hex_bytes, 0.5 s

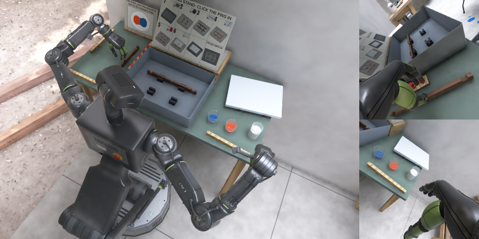R 358 993 457, 0 100 0, 46 0 89, 96, tips 15 -12 123, 21 106 124, 4 106 125, -13 107 122, -28 104 102. L -288 1105 1148, 5 100 -3, -91 6 41, 26, tips 15 -26 124, 24 -67 125, 6 -68 125, -10 -40 66, -21 -39 59. Base. Camera 2002, 5 84 55, 100 -6 0

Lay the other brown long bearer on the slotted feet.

8008058018008008000008008008008008008008008008008008008008008008008018139777F47FA8A3B94800800800800800800800800800800800800800800800800800800
